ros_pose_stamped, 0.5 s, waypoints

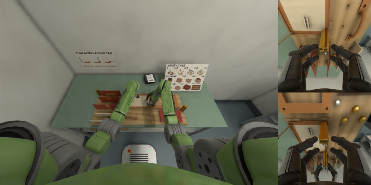R 505 -91 126, 0 36 -93, -100 -1 0, 34, tips 18 -26 146, 18 25 146, -18 23 146, -18 -23 146. L 504 125 124, 2 33 -95, -100 1 -1, 34, tips 18 25 146, 18 -25 146, -18 -24 146, -18 23 146. Base. Head 0 56. Camera 105 0 873, 56 0 -83, 0 -100 0
right_pose: {position: {x: 0.5050, y: -0.0910, z: 0.1259}, orientation: {x: -0.700, y: 0.690, z: 0.129, w: 0.128}}
right_gripper: {position: 0.0343}
right_thumb: {thumb_x: 0.0185, thumb_y: -0.0255, thumb_z: 0.1461}
right_index: {index_x: 0.0184, index_y: 0.0248, index_z: 0.1464}
right_middle: {middle_x: -0.0184, middle_y: 0.0232, middle_z: 0.1461}
right_ring: {ring_x: -0.0184, ring_y: -0.0232, ring_z: 0.1461}
left_pose: {position: {x: 0.5039, y: 0.1253, z: 0.1238}, orientation: {x: -0.694, y: 0.701, z: 0.111, w: 0.122}}
left_gripper: {position: 0.0341}
left_thumb: {thumb_x: 0.0183, thumb_y: 0.0248, thumb_z: 0.1461}
left_index: {index_x: 0.0184, index_y: -0.0253, index_z: 0.1465}
left_middle: {middle_x: -0.0184, middle_y: -0.0235, middle_z: 0.1460}
left_ring: {ring_x: -0.0184, ring_y: 0.0234, ring_z: 0.1460}
base: {forward: 0.0000, left: 0.0000, turn_left: 0.000}
head: {pan: 0.001, tilt: 0.978}

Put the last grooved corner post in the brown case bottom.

right_pose: {position: {x: 0.5016, y: -0.1396, z: 0.1603}, orientation: {x: -0.605, y: 0.777, z: 0.108, w: 0.135}}
right_gripper: {position: 0.0341}
right_thumb: {thumb_x: 0.0185, thumb_y: -0.0253, thumb_z: 0.1461}
right_index: {index_x: 0.0184, index_y: 0.0257, index_z: 0.1463}
right_middle: {middle_x: -0.0184, middle_y: 0.0246, middle_z: 0.1461}
right_ring: {ring_x: -0.0184, ring_y: -0.0246, ring_z: 0.1461}
left_pose: {position: {x: 0.5199, y: 0.1587, z: 0.1573}, orientation: {x: -0.694, y: 0.701, z: 0.111, w: 0.122}}
left_gripper: {position: 0.0336}
left_thumb: {thumb_x: 0.0183, thumb_y: 0.0246, thumb_z: 0.1461}
left_index: {index_x: 0.0184, index_y: -0.0245, index_z: 0.1464}
left_middle: {middle_x: -0.0184, middle_y: -0.0240, middle_z: 0.1457}
left_ring: {ring_x: -0.0184, ring_y: 0.0244, ring_z: 0.1463}
base: {forward: 0.0004, left: 0.0004, turn_left: 0.000}
head: {pan: 0.003, tilt: 0.978}
